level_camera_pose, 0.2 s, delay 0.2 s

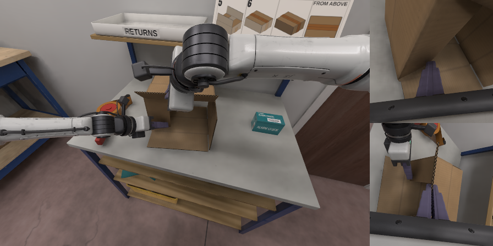R -49 256 373, -30 70 65, 6 -67 74, 3. L -88 454 429, 59 58 56, 80 -53 -30, 0. Base. Head 3 46. Camera 1294, 0 72 70, 100 0 0
R488564343470570565506433574003 L478613357559558556580447470000 B500500500 E500500

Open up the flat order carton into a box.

R488566343470572563506436576000 L472613341559558556580447470000
